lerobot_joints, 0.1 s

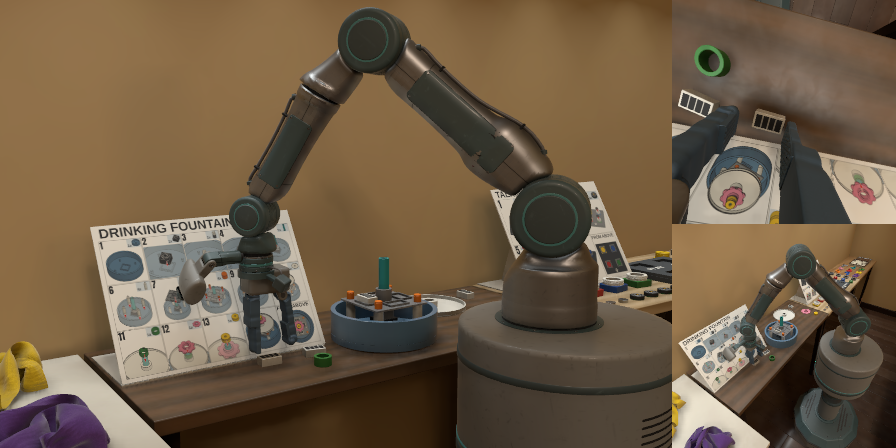R joints -29 40 108 0 31 43, 489 256 41, 0 0 -100, 23 97 0, 55. Torso joints 180. Base. Camera -619 1073 470, 73 -67 -14, -68 -74 -1
{"j1.pos": -29.2, "j2.pos": 40.4, "j3.pos": 108.2, "j4.pos": -0.2, "j5.pos": 31.2, "j6.pos": 42.7, "grip.pos": 61, "t1.pos": 179.8, "forward.pos": 0.0, "left.pos": 0.0, "turn_left.pos": 0.0}

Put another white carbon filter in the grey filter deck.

{"j1.pos": -29.3, "j2.pos": 40.7, "j3.pos": 108.0, "j4.pos": -0.2, "j5.pos": 31.1, "j6.pos": 42.9, "grip.pos": 61, "t1.pos": 179.8, "forward.pos": 0.0, "left.pos": 0.1, "turn_left.pos": 0.0}
